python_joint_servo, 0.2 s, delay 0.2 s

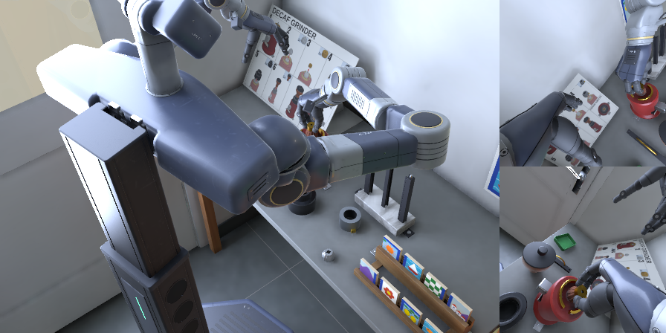R joints 29 86 -101 88 103 -45 -28, 477 0 958, 0 -1 -100, 19 98 -1, 16, tips 15 31 124, 24 61 125, 6 64 125, -10 42 56, -22 41 51. L joints 48 68 -55 100 68 -89 3, 516 188 1094, 0 0 -100, -83 56 0, 96, tips 15 12 123, 21 -106 124, 4 -106 125, -13 -107 122, -28 -104 102. Torso joints 622. Base. Camera -432 -672 1981, 48 50 -72, 65 -75 -8
right.servo_j([0.513, 1.505, -1.769, 1.528, 1.801, -0.785, -0.496])
right.gripper.move(0.016)
right.move_thumb(0.015, 0.031, 0.124)
right.move_index(0.024, 0.061, 0.125)
right.move_middle(0.006, 0.064, 0.125)
right.move_ring(-0.010, 0.042, 0.056)
right.move_little(-0.022, 0.041, 0.051)
left.servo_j([0.846, 1.193, -0.962, 1.741, 1.184, -1.549, 0.055])
left.gripper.move(0.096)
left.move_thumb(0.015, 0.012, 0.123)
left.move_index(0.021, -0.106, 0.124)
left.move_middle(0.004, -0.106, 0.125)
left.move_ring(-0.013, -0.107, 0.122)
left.move_little(-0.028, -0.104, 0.102)
torso.move(0.622)
base.move(0.000, 0.000, 0.000)

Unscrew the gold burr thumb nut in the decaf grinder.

right.servo_j([0.300, 1.398, -1.587, 1.107, 2.053, -1.346, -1.414])
right.gripper.move(0.002)
right.move_thumb(0.015, 0.047, 0.119)
right.move_index(0.022, 0.056, 0.123)
right.move_middle(0.006, 0.056, 0.122)
right.move_ring(-0.011, 0.043, 0.056)
right.move_little(-0.022, 0.042, 0.051)
left.servo_j([0.847, 1.190, -0.964, 1.740, 1.183, -1.547, 0.052])
